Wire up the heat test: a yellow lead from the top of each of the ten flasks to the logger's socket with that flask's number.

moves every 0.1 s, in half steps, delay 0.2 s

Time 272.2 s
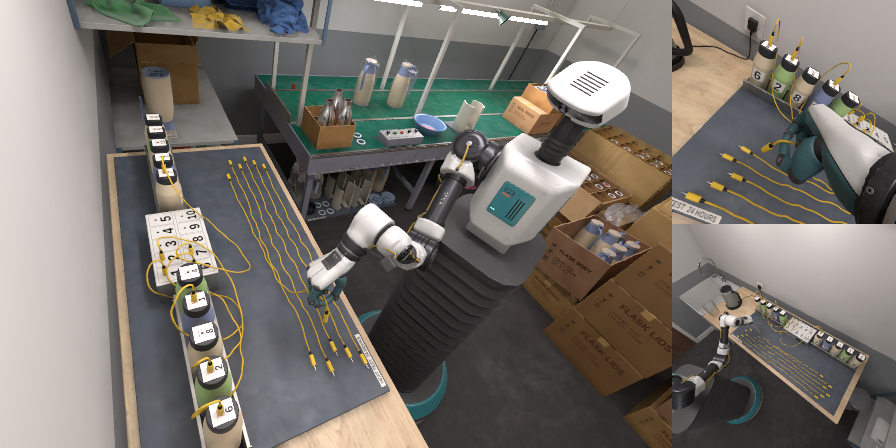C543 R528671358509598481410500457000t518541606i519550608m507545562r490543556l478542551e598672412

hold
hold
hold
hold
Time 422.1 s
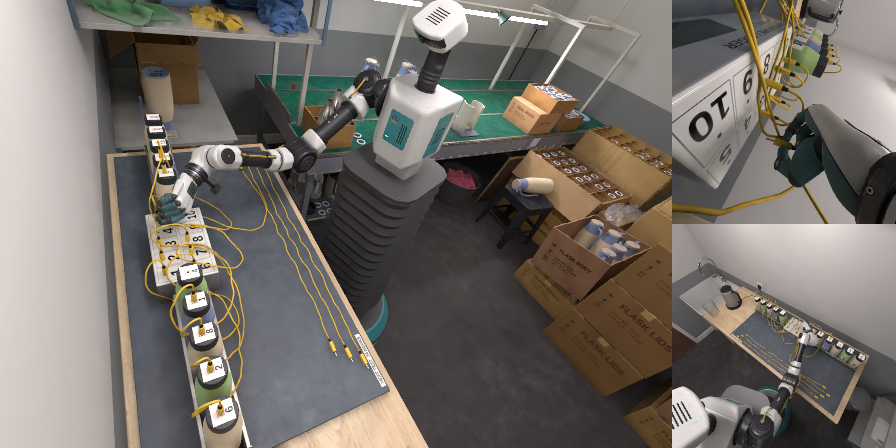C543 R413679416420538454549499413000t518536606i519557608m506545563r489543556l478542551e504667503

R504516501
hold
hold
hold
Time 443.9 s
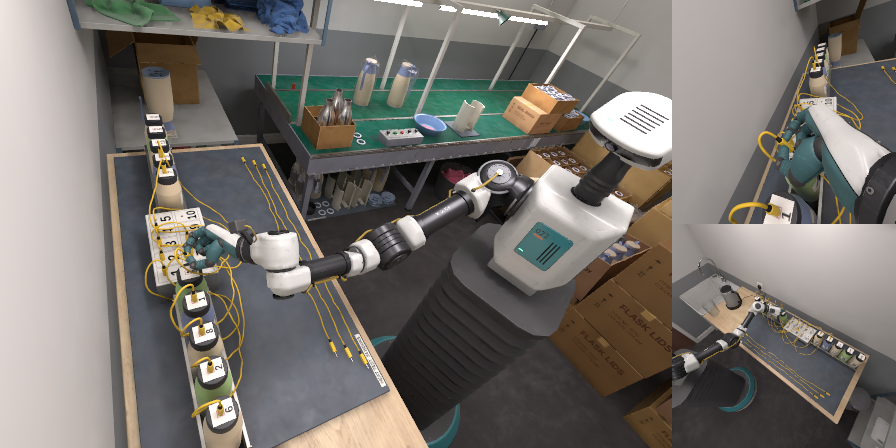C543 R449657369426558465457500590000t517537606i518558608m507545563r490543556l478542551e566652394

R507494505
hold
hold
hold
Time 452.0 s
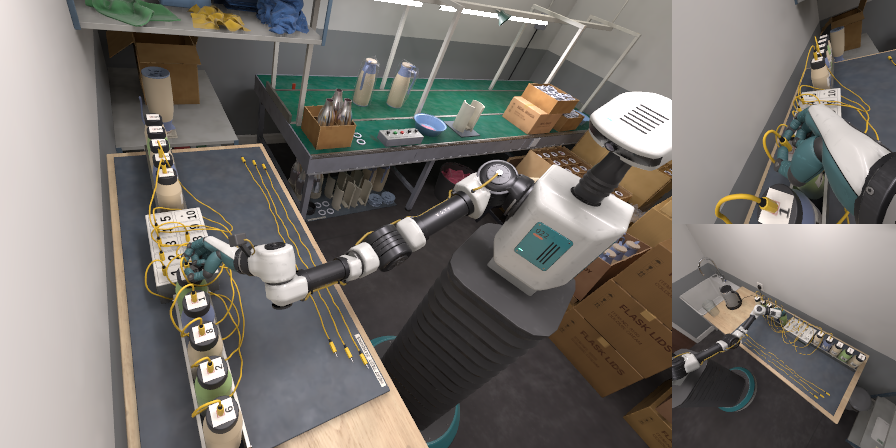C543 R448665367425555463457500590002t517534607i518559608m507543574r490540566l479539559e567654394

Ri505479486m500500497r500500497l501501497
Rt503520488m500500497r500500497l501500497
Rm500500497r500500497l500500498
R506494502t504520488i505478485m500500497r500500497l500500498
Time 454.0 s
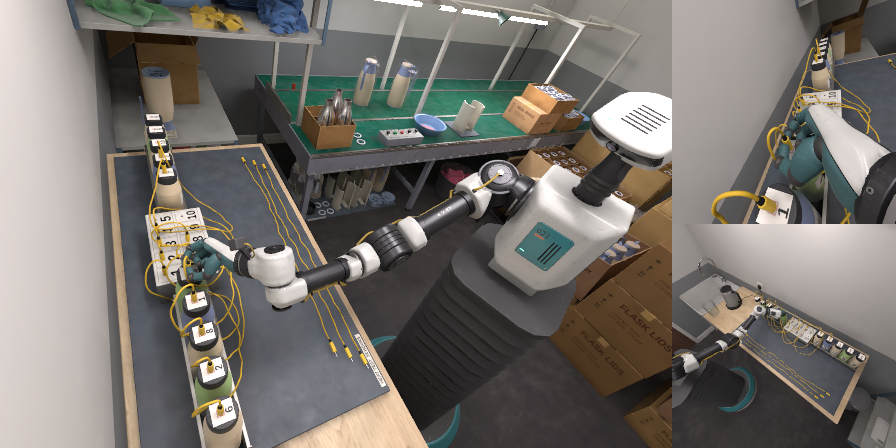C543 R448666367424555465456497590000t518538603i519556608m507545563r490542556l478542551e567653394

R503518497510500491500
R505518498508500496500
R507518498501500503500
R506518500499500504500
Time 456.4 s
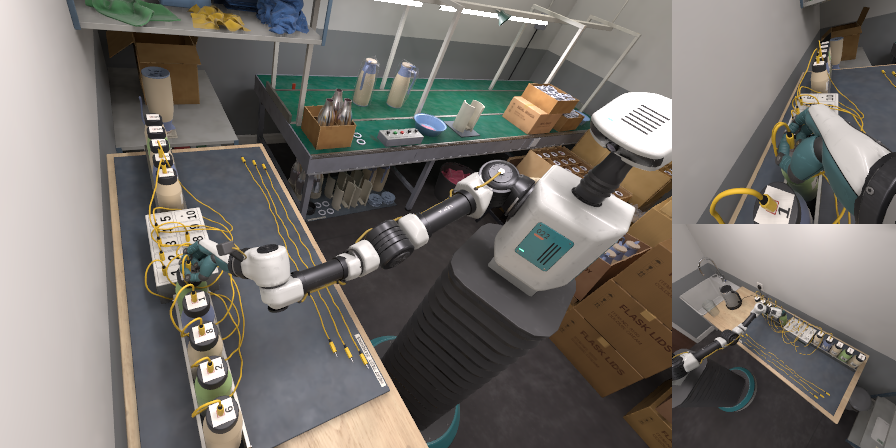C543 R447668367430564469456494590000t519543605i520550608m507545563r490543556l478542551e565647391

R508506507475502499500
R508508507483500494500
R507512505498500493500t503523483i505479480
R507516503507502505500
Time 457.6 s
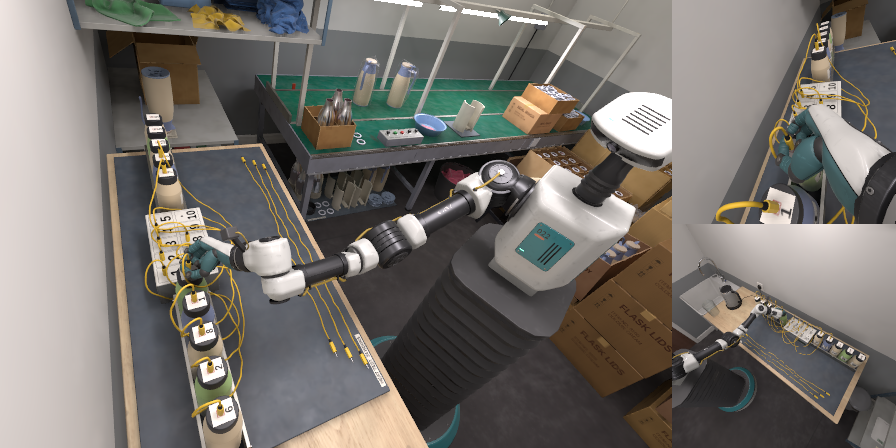C543 R447667367431560459456510589000t518541607i519549609m507545563r489543556l478542551e565649394

R509522504498500512500
R509522505492502510500
hold
hold
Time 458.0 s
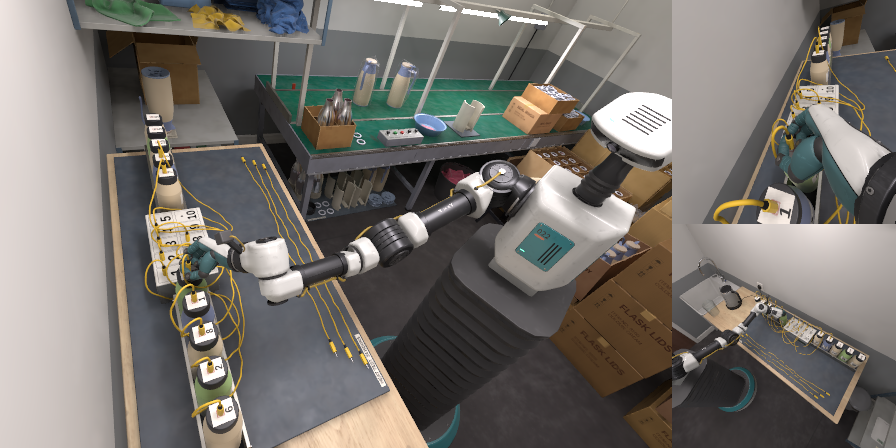C543 R447667367432563463456505590000t518542606i519549609m507545563r490543556l478542551e564647392

R508518507485500499500
R507514509478500496500
R505514508488502493500
R504518506500502494500
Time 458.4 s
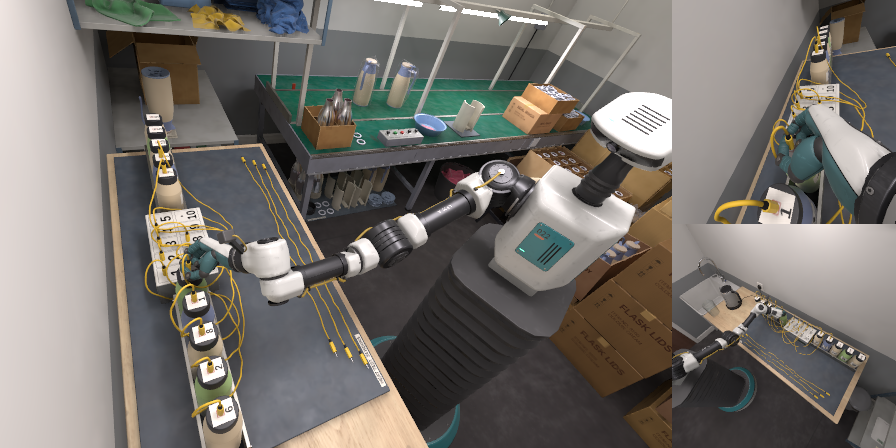C543 R447667367431561461456507590000t518541606i519549609m507545563r489543556l478542551e565649393

R507520503506502507500
R509522504502500518500
R511524506487500517500
R509526510472502507500
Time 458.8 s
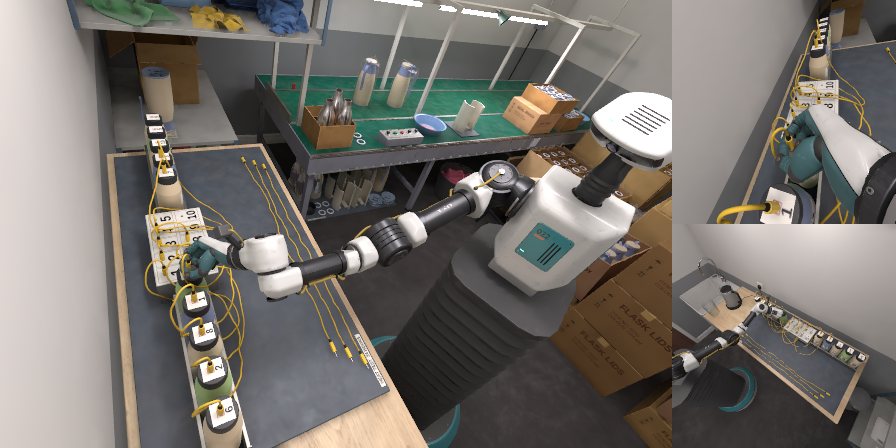C543 R447667367433563461457509590000t518541607i519549609m507545563r489543556l478542551e564647393

R506530513469502492500
R502532511477500481500t504526479i506478476
R502530505499500480500
R502530501515500489500
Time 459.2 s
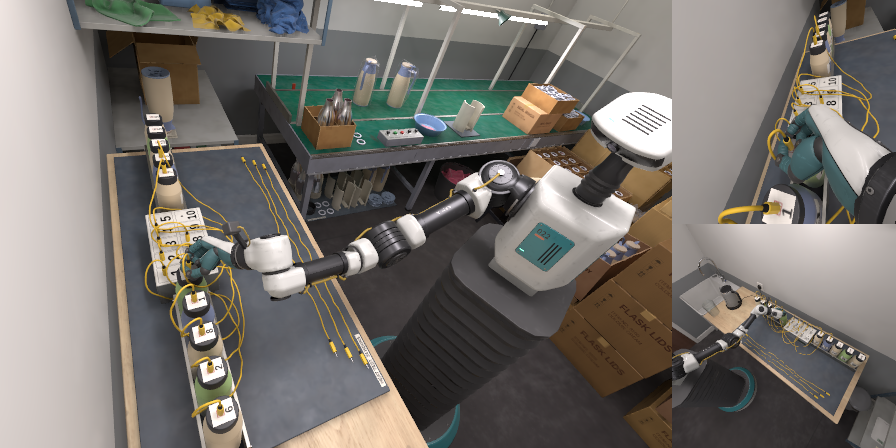C543 R447666367430556455456516588000t519540608i519549610m507545563r489543556l478542551e565651395

R506528502509502504500
R507526505495502513500i506479477
R508526507491500512500
hold
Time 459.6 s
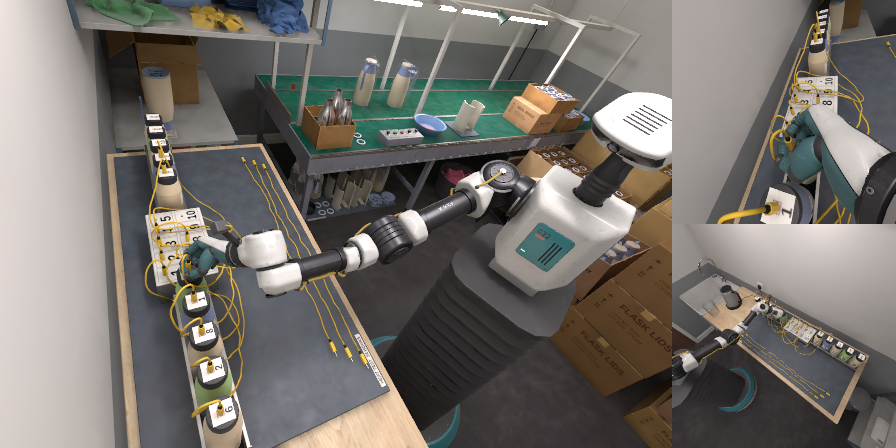C543 R447667367435564459457514589000t519541607i519548609m507545563r490543556l478542551e563645393

hold
hold
R507518505501496509500t503524482i505482480m500500501r500500501
R507510505505490515500t500511491i502494490m500499504r500499502l501498503
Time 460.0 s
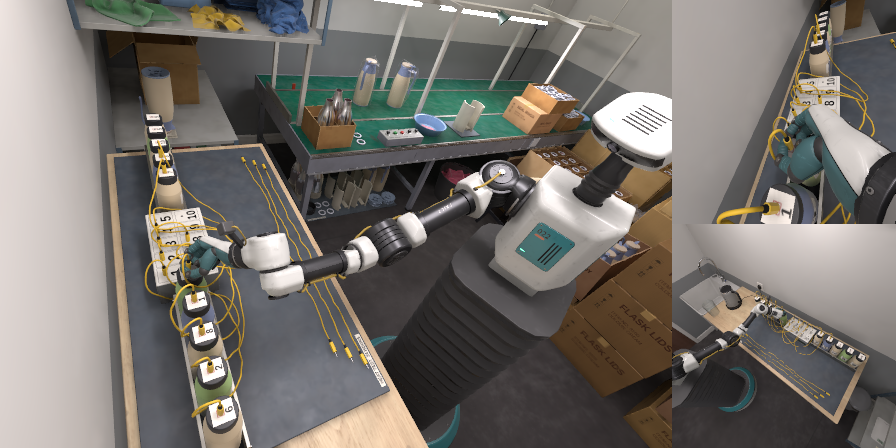C543 R447667367432560457456514589000t519540607i519548610m507545563r490543556l478542551e564649394

R504502506506488517500t499496498i499510498m499499509r500498506l501498506
R504496506507488515500t498489500i498515498m500499506r500498509l501498507
R504492508505490515500t498487501i498515498m500500504r500499510
R509484505503492514500t498489501i499510499m500500502l500499503
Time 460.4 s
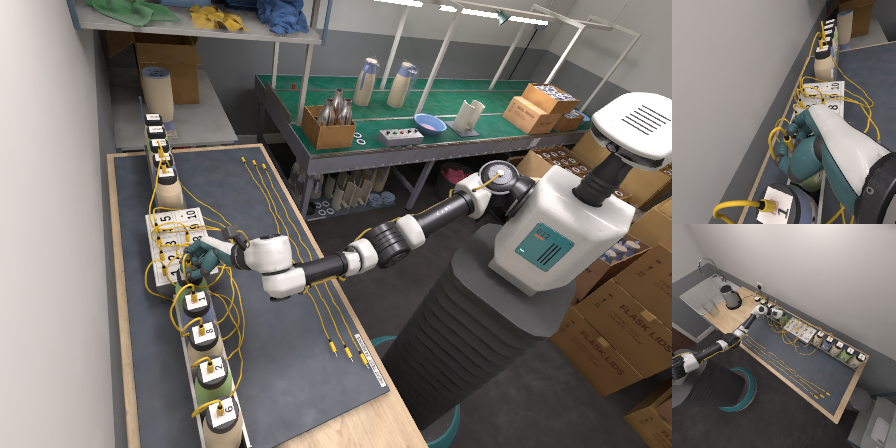C543 R447667367431558457451507587000t519540607i519551609m507543567r490542557l478540554e566653396

R518478509501494509500t499495499i500503500m500500504r500500502
R529476513t500501499i500499501
R538470518
R539464521i500499500
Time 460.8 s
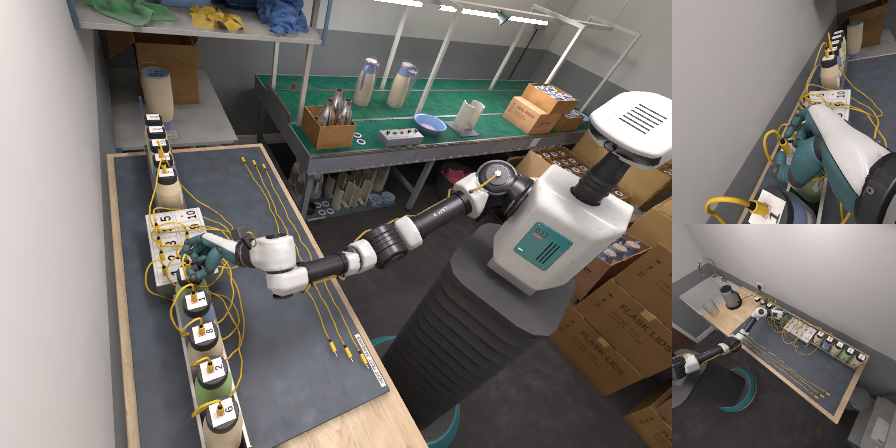C543 R448665369429555455446500584013t517526607i518566607m506543572r490540566l478539559e568658400

R533466519
R527474514t500501500
R516482508
hold
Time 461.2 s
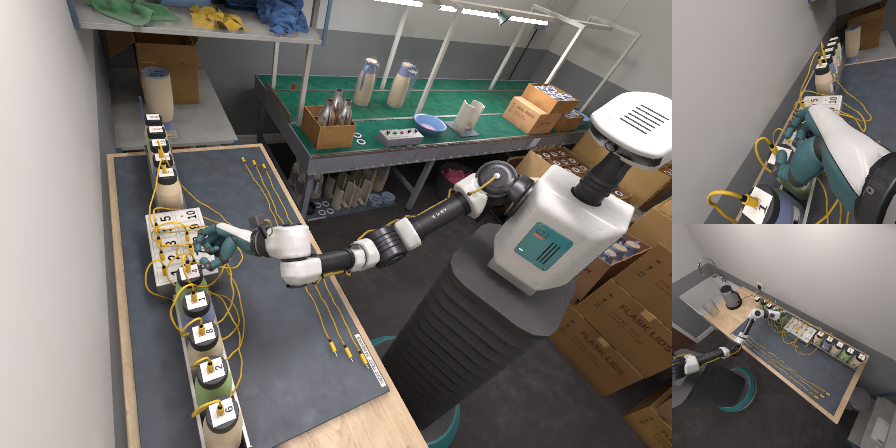C543 R455659373429554455446500584010t517529607i518564608m507543574r490540566l478539559e570664405

hold
hold
hold
hold
R492506493
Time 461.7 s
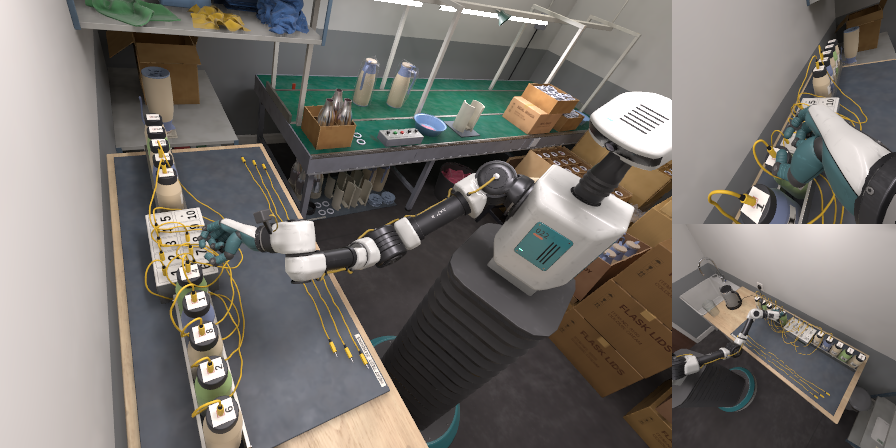C543 R457658374429554455446500584009t517530607i518565608m507543574r490540566l478539559e570665406

R480516484
R474522479
R475522480
R482516485
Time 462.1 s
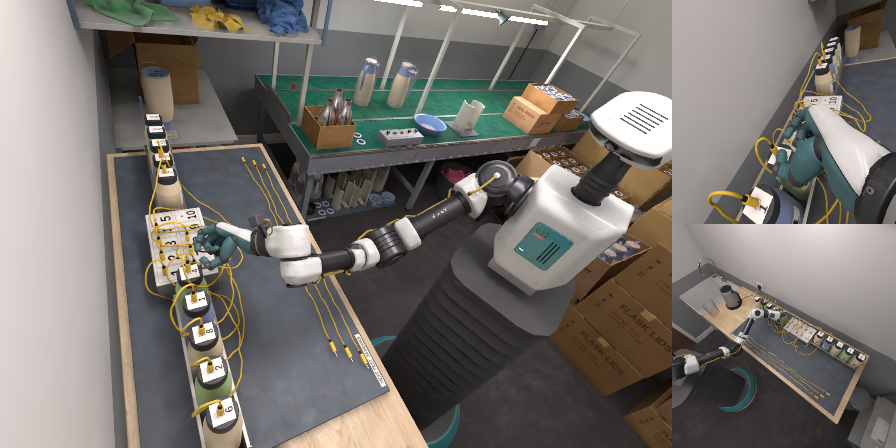C543 R454659372429555455446500584009t517530607i518565608m507543574r490540566l478539559e570664404

R487510489
R491504490
R494504493
R497502497
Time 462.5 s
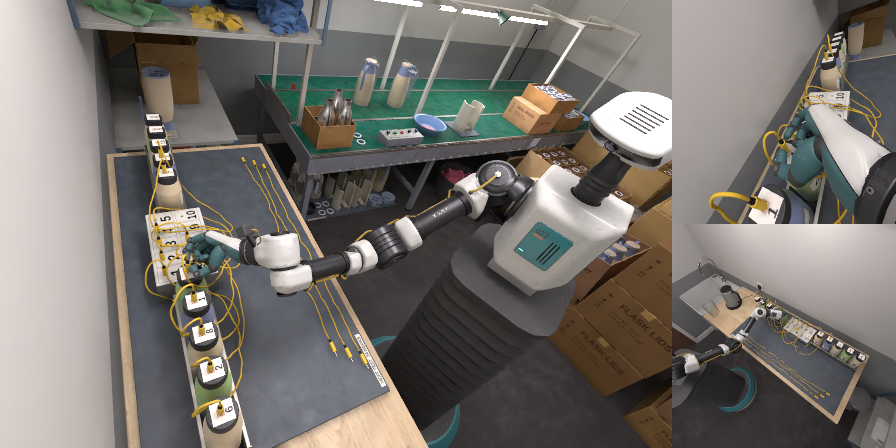C543 R449664369430555455446500584009t517530607i518565608m507543574r490540566l478539559e568660401

hold
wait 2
Rt500504500i500495500
hold
Rt500504500
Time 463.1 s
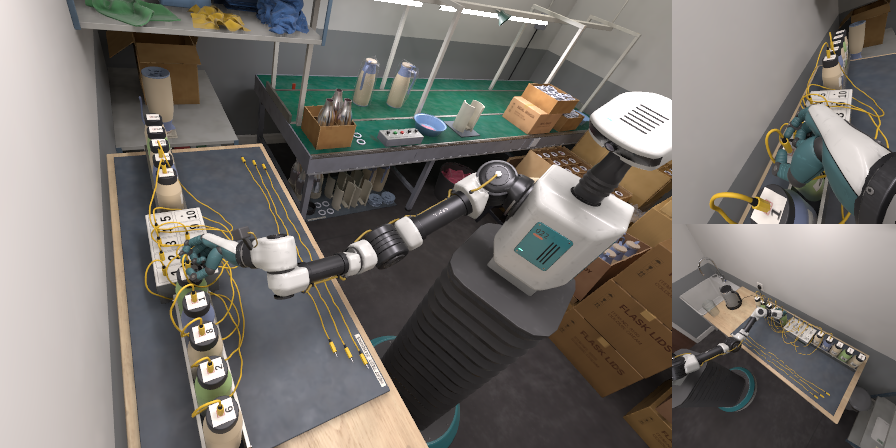C543 R448665368429554455446500584009t517530607i518565608m507543574r490540566l478539559e567658399

Ri501495500
Rt500502500i501495500
Rt500498500i501495500
Rt500500499i500498499
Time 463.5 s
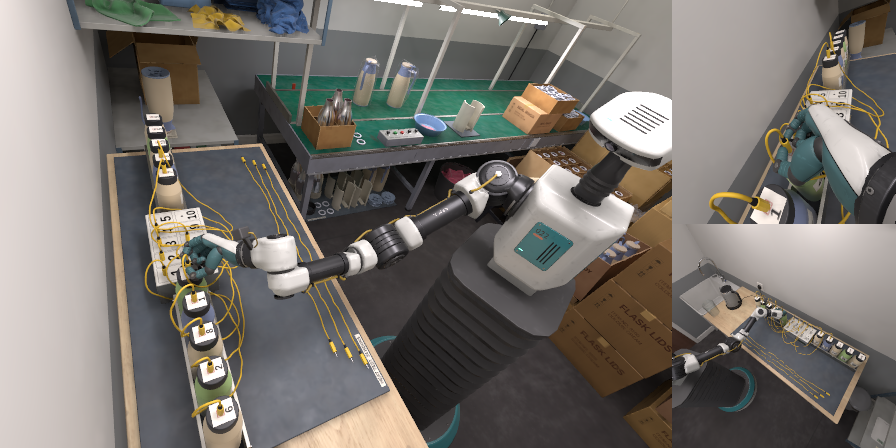C543 R448665368429554455446500584003t517534607i518560608m507543574r490540566l478539559e567658399

Rt501506496i501494496m500500498r500500498l501501498
Rt502512493i502491493m500500497r500500497
R504494500t502513493i502490493m500500497l501501497
Rt501513494i502489494m500500497r500500497
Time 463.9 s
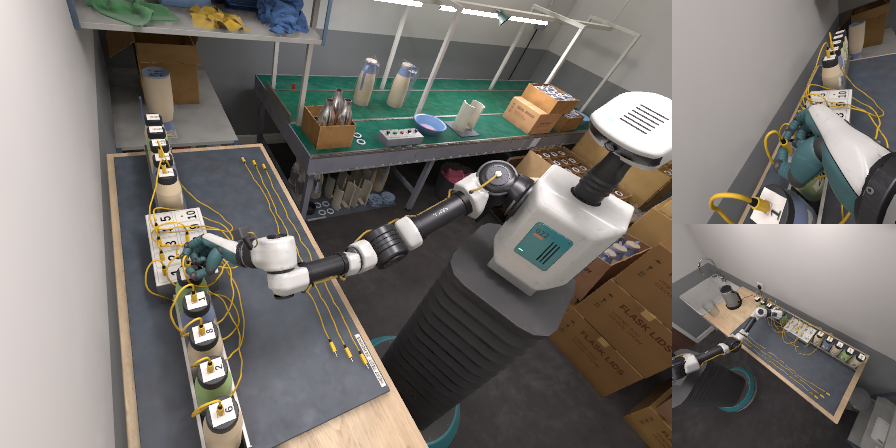C543 R448665368429554455446500584001t517533606i519556608m507543574r490540566l479539559e567658399

Rm500500497r500500497l500500498
Rm500500497r500500497l500500498
Rm500500497r500500497l500500498
hold
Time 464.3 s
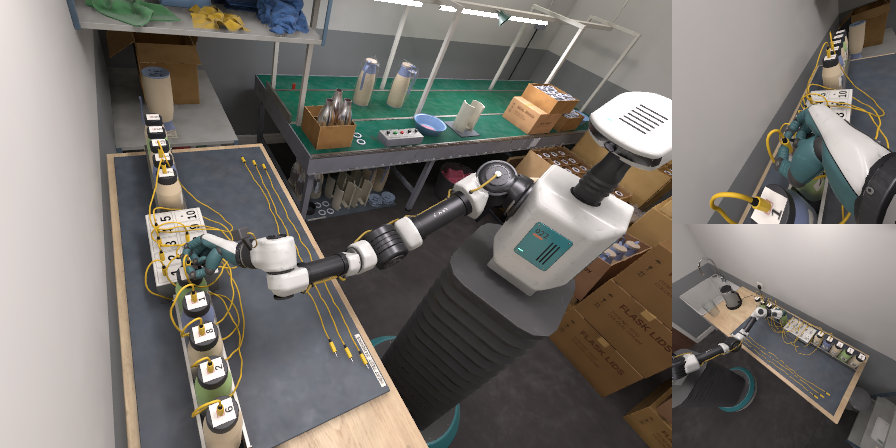C543 R448665368429555455446500584000t517536605i519555607m507543570r490540562l479540556e567658399

Rt502509495i502491495m500500498l500500499
Rt501503499i501497499m500500501r500500501
R504496501t500499500i500501500l500500501
Rt499496501i499503500
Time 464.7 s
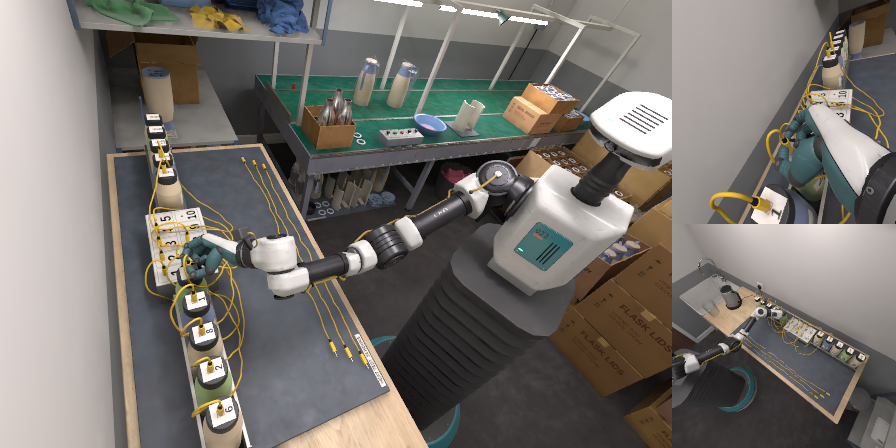C543 R448665368429554455446500584000t517536606i519555607m507543567r490540559l479540554e567658399

Rt500495501i499504500
Ri499503499
Rt500500499i499504499m500500501r500500501l500500501
Rt500501499i499503500m500500504r500500502l500499502
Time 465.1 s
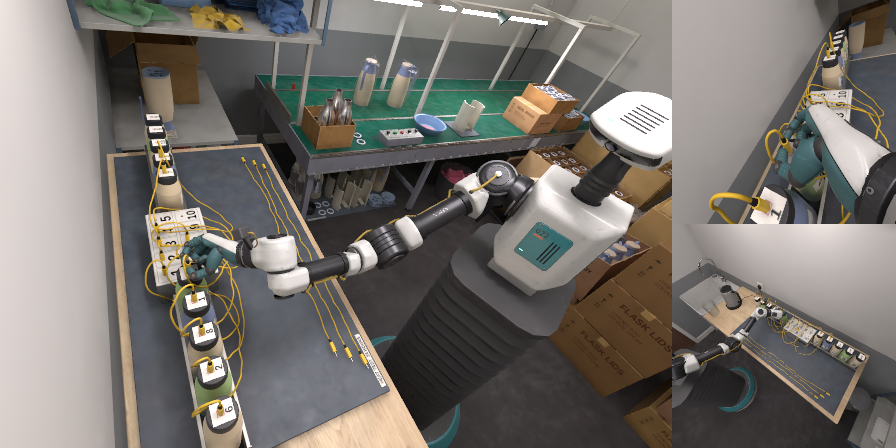C543 R448665368429554455446500584005t517531607i518559608m507543568r490540561l478540555e567658399

Rm500500505r500501503l501499503
Rr500501503
R506496500r500500502l500500502
R507494503m499500502r499500502l500500502
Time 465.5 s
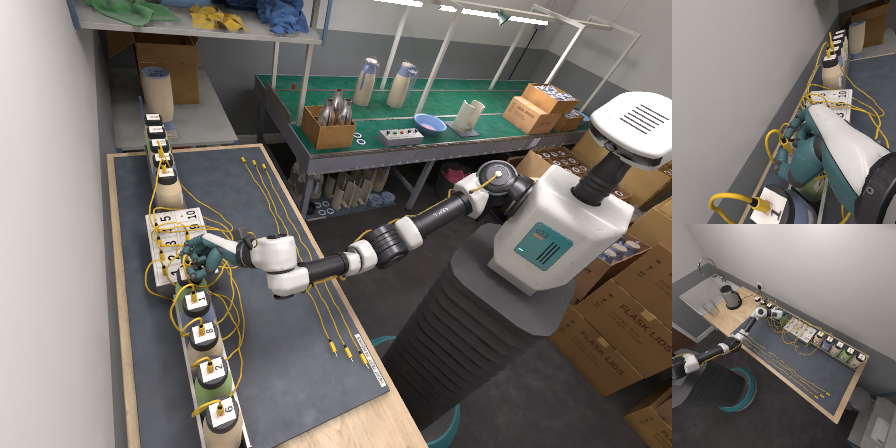C543 R448665368429554455446500584007t517531606i518563608m507543572r491541563l479539557e567658399

R507494503
R506494502r500500501
hold
hold
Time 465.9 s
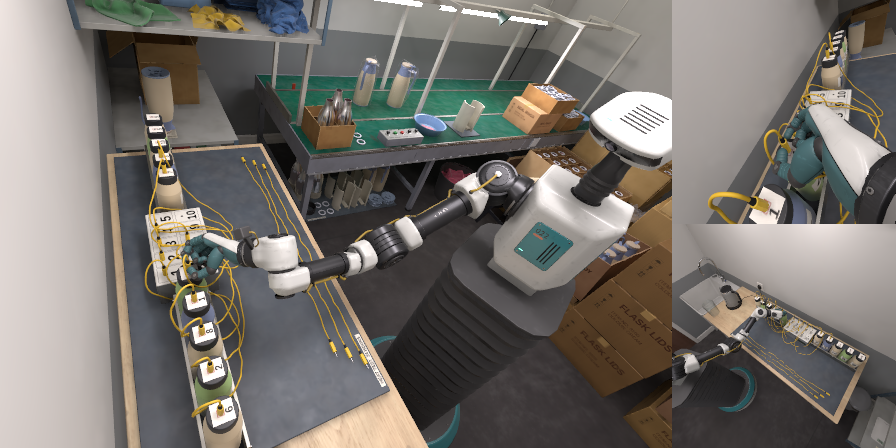C543 R448665368429554455446500584007t517531606i518563608m506543574r490541565l479539559e568659400

Rt500505500i500495500
hold
Ri501495500
Rt500497501i501495500
Rt501501499i501496498
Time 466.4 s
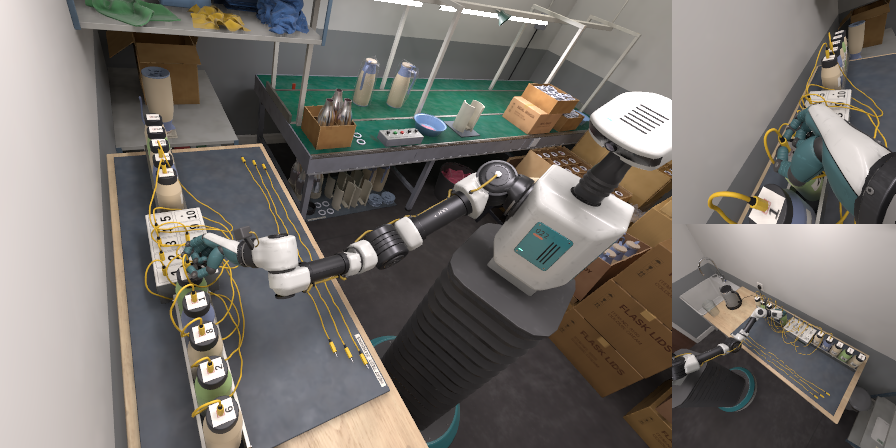C543 R448665368429554455446500584002t517535606i518559608m506543574r490541566l479539559e568659400

Rt501511493i502488492m500500498r500500498l500500498
Rt503522486i504482486m500500497r500500497
Rt503523485i505480485l501500497
Rt503524485i505478485m500500497r500500497
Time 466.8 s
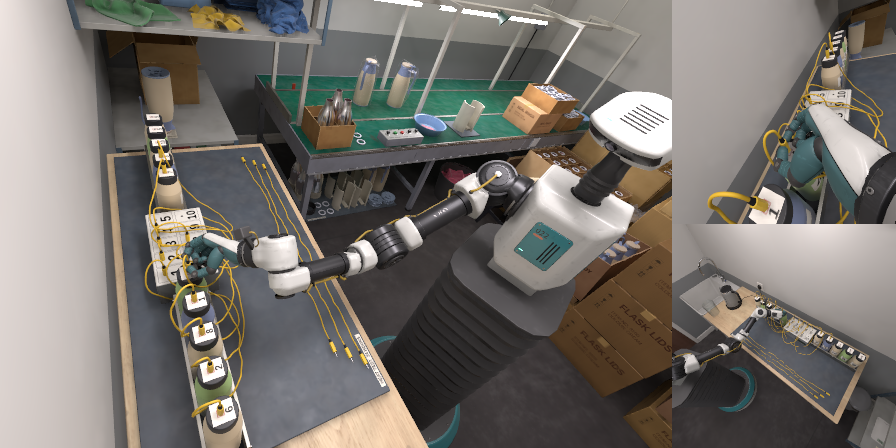C543 R448665368429554455446500584000t518535606i518557607m506543573r490541565l479539558e568659400

Rt502520488i504481488m500500497r500500497l501501497
Rt502516491i503485490m500500497
Rt501511494i502488493m500500497r500500497l500500498
Ri502489493m500500497l500500498
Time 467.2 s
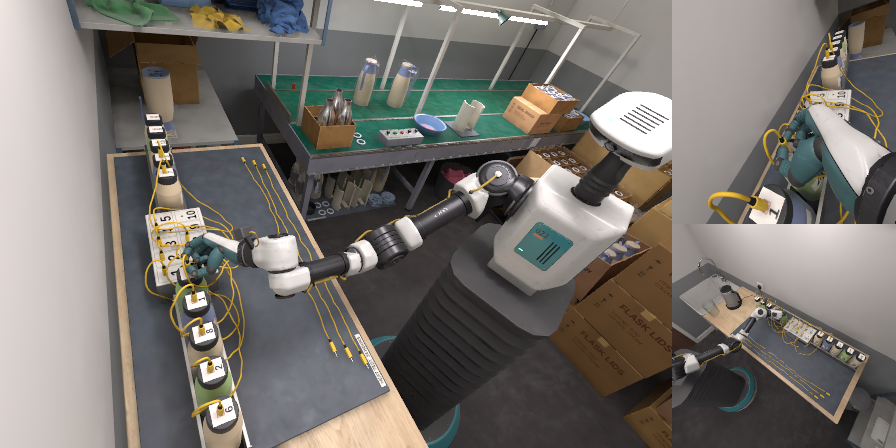C543 R448665368429554455446500584000t517536606i519557609m506543570r490541561l479539556e568659400

Rm500500497r500501497l500500498
R504496500504500500500
R503498499509500499500m500500497r499501498l500501498
R503500499
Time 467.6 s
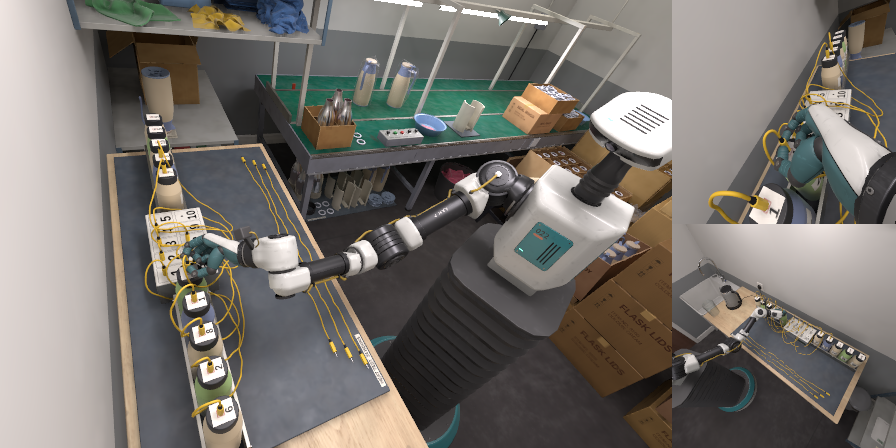C543 R448665368430555455446500584000t518536606i520557608m506543566r491541558l479540553e568659400

R503504499507500498500
R503508499508500496500t502514492i502487491m500502499r500501499l500501499
R503512499508500496500t502516490i502485489
R504516500506500502500t502518489i503482488r500502499l500501500
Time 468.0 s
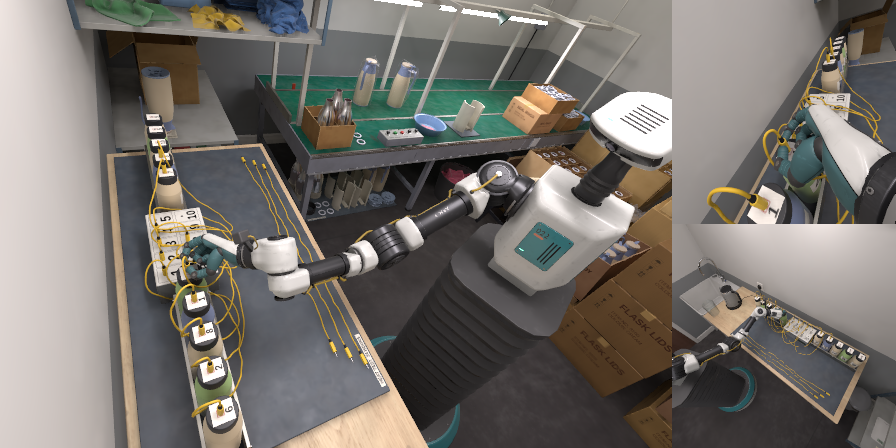C543 R448665368430558458446496584000t518536606i520557608m506543563r490542557l478541551e567658399

R507516498504500508500t502520488i505480486
R506518500496500505500t502522486i505479484
R506518502489500500500i505478483
R504518501488500493500
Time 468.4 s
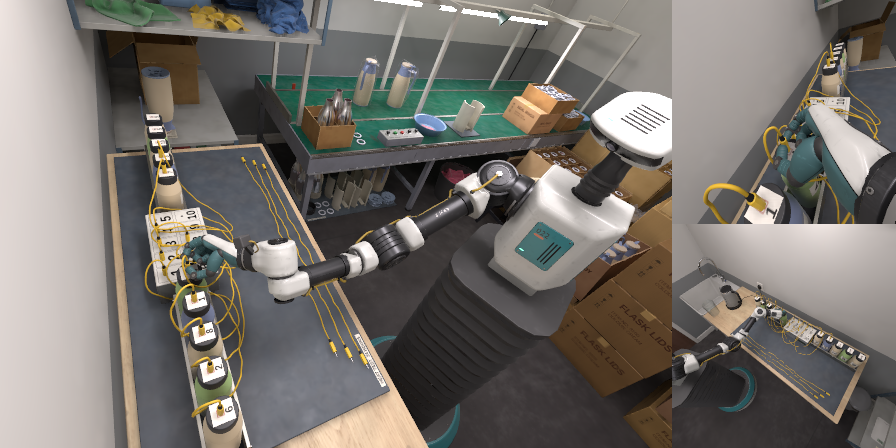C543 R448666368428556460446491584000t519536605i519557608m506545563r490543556l478542551e568658398

R504518501492500486500
R503516497503500486500
R504516495512500492500
R506516496507500498500
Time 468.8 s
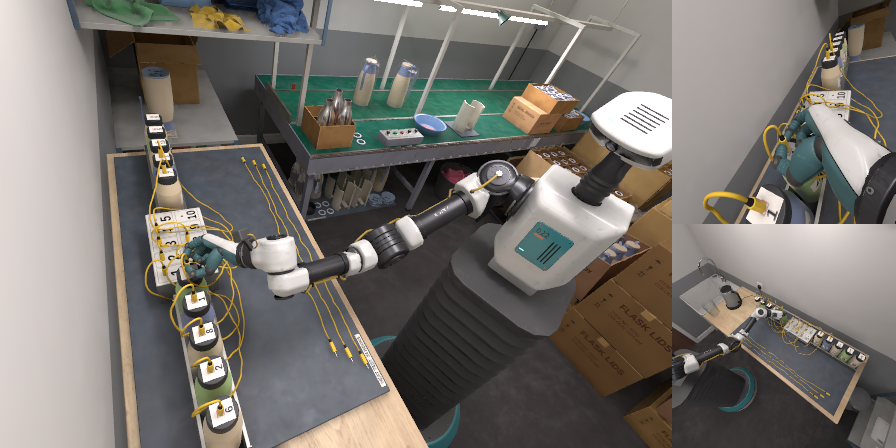C543 R448666368430557456446499584000t521536605i519557608m506545563r490543556l478542551e567658399

R508516496499500504500
hold
hold
hold
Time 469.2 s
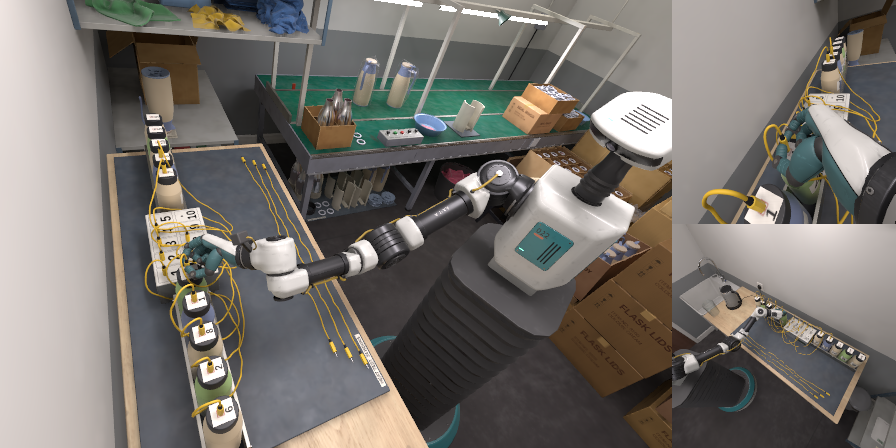C543 R448666368430557458446496584000t521537605i519557608m506545563r490543556l478542551e567657398

R508508495510500502500
R507502492520500503500
R507504492519500501500
R507506494511500498500
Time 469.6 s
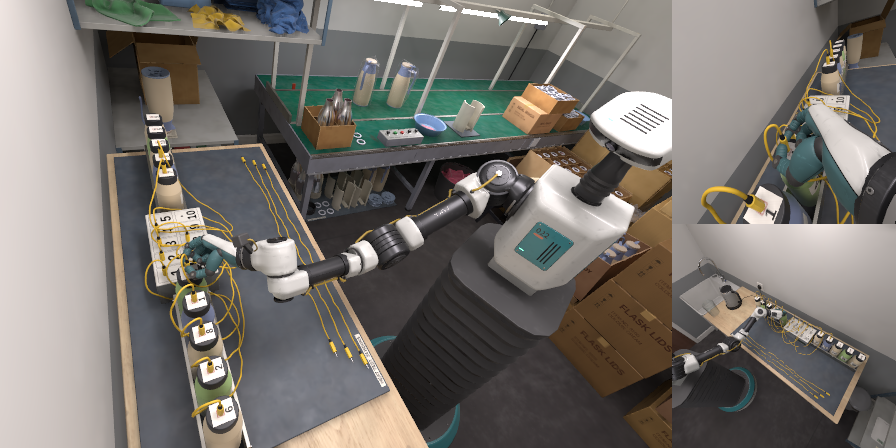C543 R448666368429558459446493584000t521537605i519557608m506545563r490543556l478542551e567657398

R508510495507500503500t499521486
R508512495504500508500
R508514496495500507500
R506516500489500500500
